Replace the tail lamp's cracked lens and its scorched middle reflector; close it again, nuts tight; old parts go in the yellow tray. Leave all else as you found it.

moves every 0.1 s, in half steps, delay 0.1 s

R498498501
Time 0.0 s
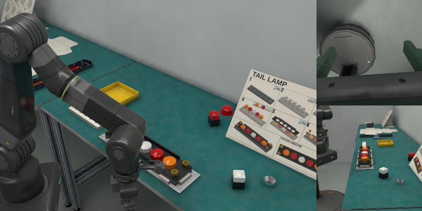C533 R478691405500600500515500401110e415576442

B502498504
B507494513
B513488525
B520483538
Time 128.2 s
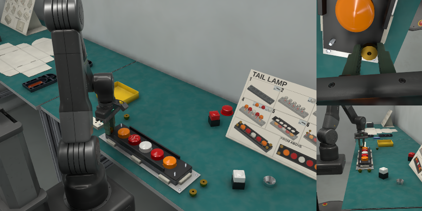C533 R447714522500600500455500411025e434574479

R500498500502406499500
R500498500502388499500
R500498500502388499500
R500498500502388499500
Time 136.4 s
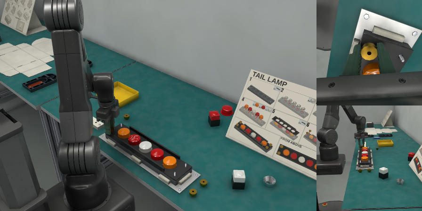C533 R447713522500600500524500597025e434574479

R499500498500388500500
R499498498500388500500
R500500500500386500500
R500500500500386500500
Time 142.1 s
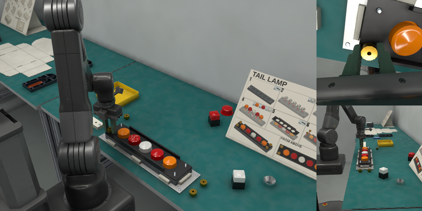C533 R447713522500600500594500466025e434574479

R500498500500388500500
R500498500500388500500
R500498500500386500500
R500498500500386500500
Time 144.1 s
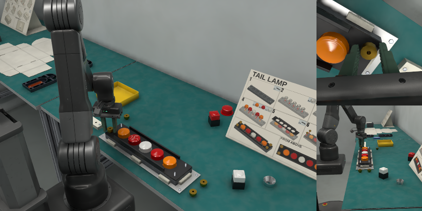C533 R447713522500600500401500516032e434573479

R501500498500548500500
R499500498500588500500
R499500498500608500500
R500500500500612500500
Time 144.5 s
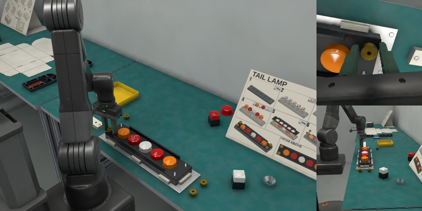C533 R447713522500600500417500556032e434573479

R502498499500612500500
R502498499500612500500
R501500498500612500500
R499500498500612500500
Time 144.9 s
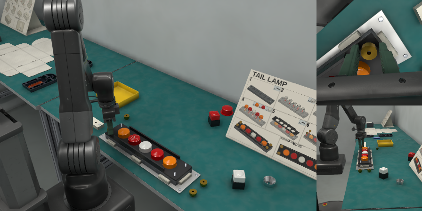C533 R447713522500600500486500599032e434573479

R499500498500614500500
R500498500500614500500
R502500499500612500500
R502500499500612500500
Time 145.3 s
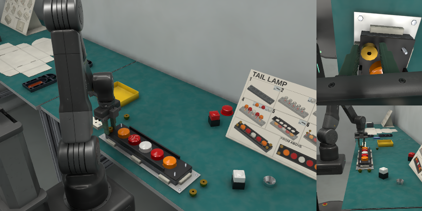C533 R447713522500600500565500576032e434573479

R499500498500612500500
R499498498500612500500
R499498498500612500500
R502500499501612502500
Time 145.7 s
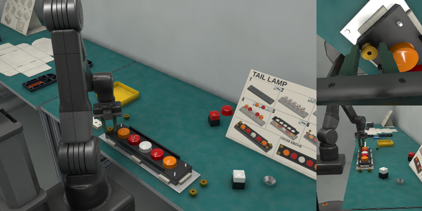C533 R447713522500600500600500493032e434573478

R500500500501612502500
R500500500500612500500
R499498498500612500500
R501500498500614500500
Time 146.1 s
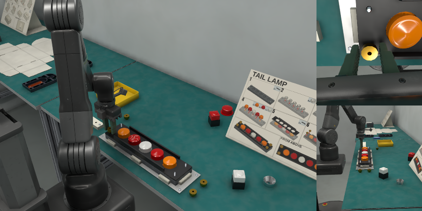C533 R447713522500600500570500429032e434573479

R501500498500614500500
R500500500500612500500
R500498500500612500500
R500498500500612500500
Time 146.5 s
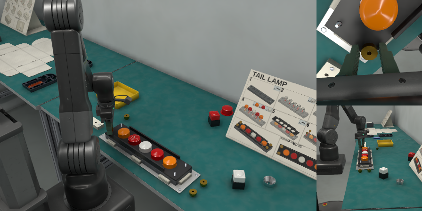C533 R447713522500600500483500401032e434573479

R501500498500612500500
R501500498500604500500
R499500498500566500500
R500498500500524500500
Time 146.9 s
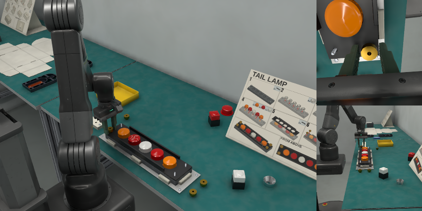C533 R447713522500600500426500433032e434573479

hold
R502500499502500499468
hold
hold
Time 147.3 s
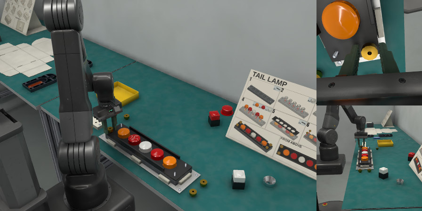C533 R447713522500600500423500436032e434573479

hold
hold
hold
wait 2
R499498498500454500500
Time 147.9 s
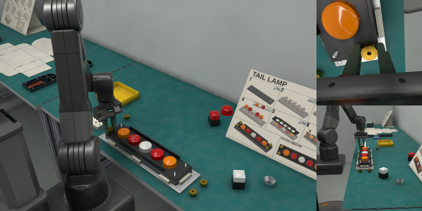C533 R447713522500600500423501436025e434573478

R499498498500408500500
R499498498500390500500
R500498500500388500500
R500498500500386500500
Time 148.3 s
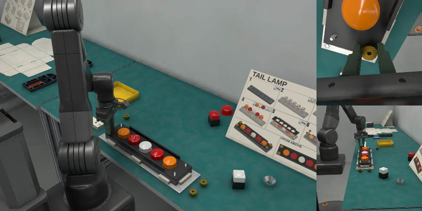C533 R447713522500600500487500401025e434573478

R500498500500386500500
R500498500500388500500
R500498500500388500500
R500498500500388500500
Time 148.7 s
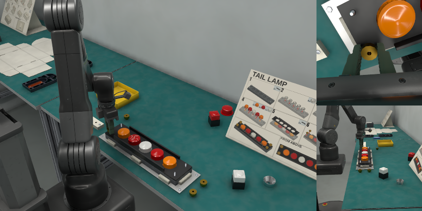C533 R447713522500600500556500417025e434573478

R500498500500388500500
R500498500500388500500
R500498500502386499500
R500498500502386499500
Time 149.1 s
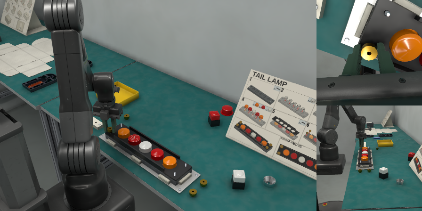C533 R447713522500600500600500497025e434573478

R500498500500388500500
R500498500500388500500
R500498500502388499500
R499498498502388499500
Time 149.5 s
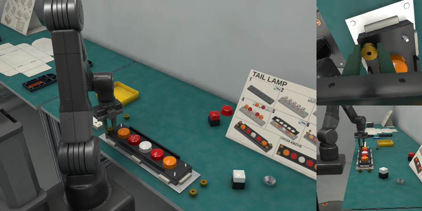C533 R447713522500600500577500564025e434573479

R499498498502386499500
R501498498502386499500
R502498499502388499500
R502498499502388499500
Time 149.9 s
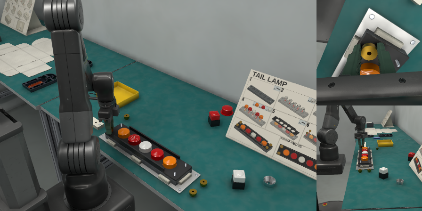C533 R447713522500600500504500600025e434573478

R500498500502388499500
R499498498500388500500
R499498498500388500500
R502498499500388500500
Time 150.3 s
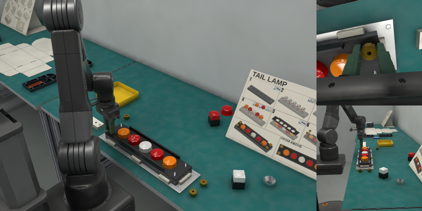C533 R447713522500600500428500570025e434573478

R502498499500394500500
R501496498500434500500
R499492498500476500500
hold
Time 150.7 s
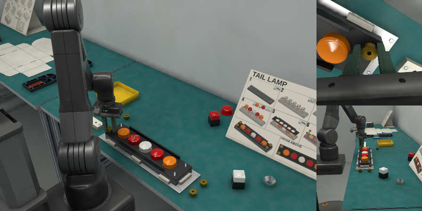C533 R447712522500600500401500517025e434573478

hold
hold
R502480499
R501462504500504500500
R499456525500524500500
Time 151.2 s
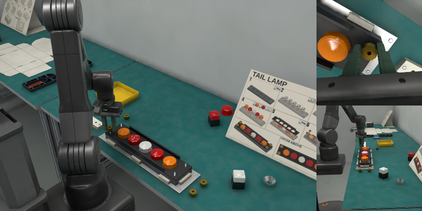C533 R447710522500600500401500516025e434572475

R496462555500544500500
R496474582500554500500
R495492597500558500500
R496514601500562500500
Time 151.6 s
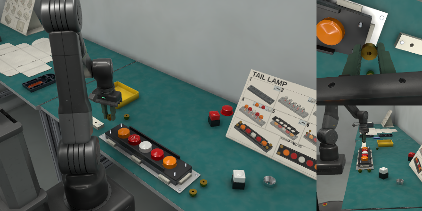C533 R447702533500600500409500542025e434572475

R496534592500566500500
R498556567502564501500
R499568542502558501500
R501558518502542499500
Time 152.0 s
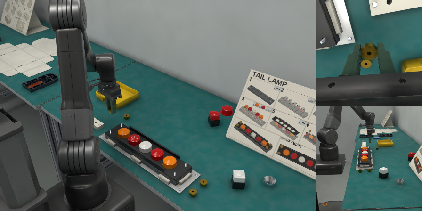C533 R446709552500600499439501579025e433580494

R500540506502526499500
R499518498502512499500
R501504496500504500500
hold
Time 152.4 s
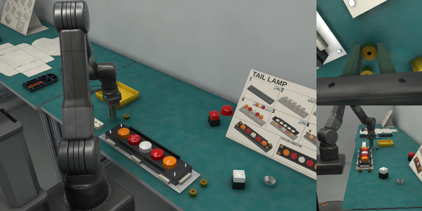C533 R446719555500600500458500591025e432584502

hold
R500512500
R500522500
R501522498
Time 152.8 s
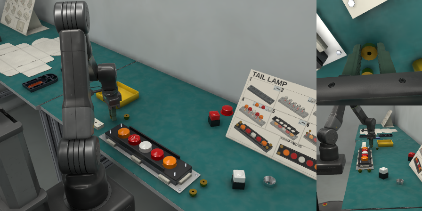C533 R446721555500600500458500591025e432585503

R501514498500500500511
R501506498
R499502498
hold
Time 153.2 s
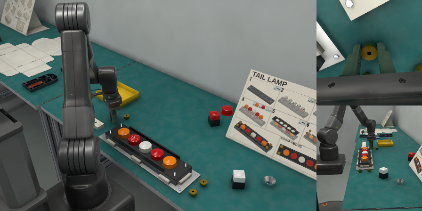C533 R446723555500600500458500591025e432587506

hold
hold
R501498498
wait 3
R499480498
R501458498502502499540
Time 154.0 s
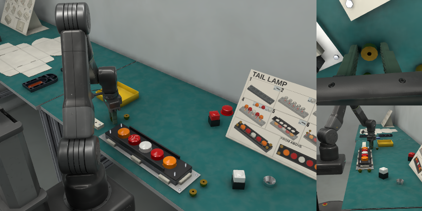C533 R446723555500600499458500591036e432586505

R503436495502510499540
R504420491500520500540
R508408485500530500540
R517404472500534500540
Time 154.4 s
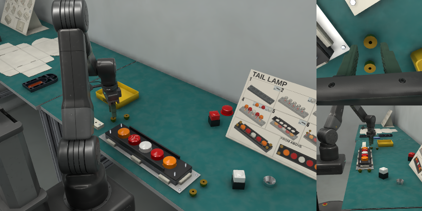C533 R446711554500600500465500594036e433581496

R528408457498538501540
R537418444498540501535
R544436432500540500500
R550452424500538500500
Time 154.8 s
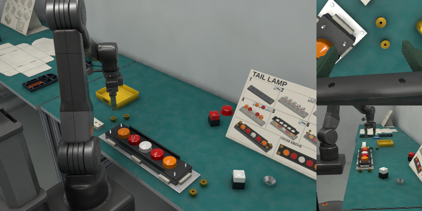C533 R451692546500600500492500600110e436573477

R556468416500536500500
R559480413500534500500
R559492411498532501500
R559502411498530501500
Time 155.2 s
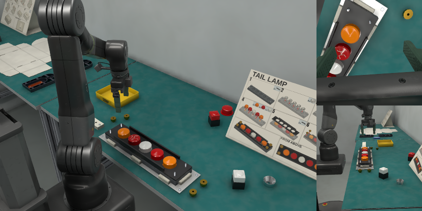C533 R463684529500600501520499598110e437569459

R559512413499530498500
R557520414499532498500
R556534418499536498500
R552548426498538499500
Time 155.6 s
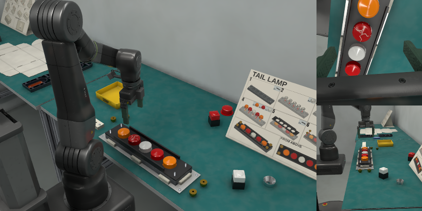C533 R475686510500600501542500591110e437568449

R540562441498536499500
R527570462500532500500
R515560479500522500500
R508542492499514498500
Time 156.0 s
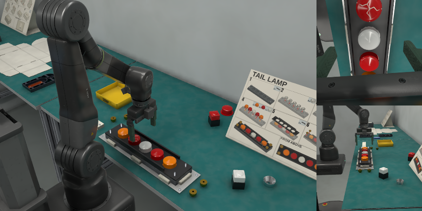C533 R484698497499600501565500576110e441569455

R501524498
R500510500
hold
hold
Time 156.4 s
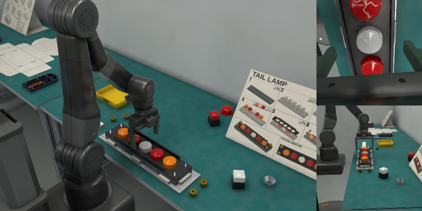C533 R485704496500600500570500572110e445570461

R500516500
R500534500
R501542502
R501540502
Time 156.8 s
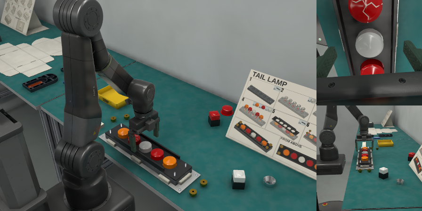C533 R485709496500600500569500572110e447571465

R500530500
R499520498
R499510498
hold
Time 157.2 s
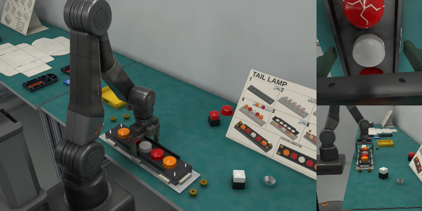C533 R485715496500600500569500572110e452573473

hold
R498500501500500500460
R498500501500500500460
R500500500500500500460
hold
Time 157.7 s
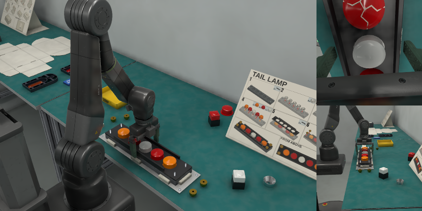C533 R485716496500600500569500572110e452573473

R500498500500500500460
R500498500500500500490
R499498498500500500490
R499500498500500500490
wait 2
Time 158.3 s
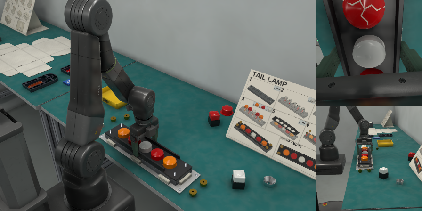C533 R485716496500600500569500572092e452573473

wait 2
R500488500
R500478500
R499474498
R499472498
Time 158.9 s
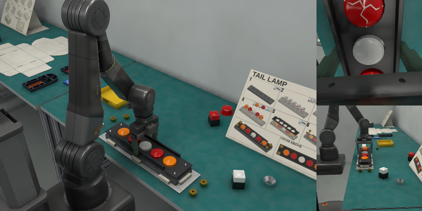C533 R485712496500600500569500572092e450572469

R500472500
R501472502
R511468511
R523466525
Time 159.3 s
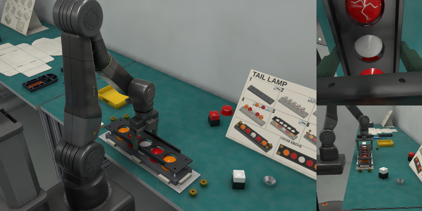C533 R486706497500600500569500572092e446570464

R543474544
R558484561
R567494569
R567504569
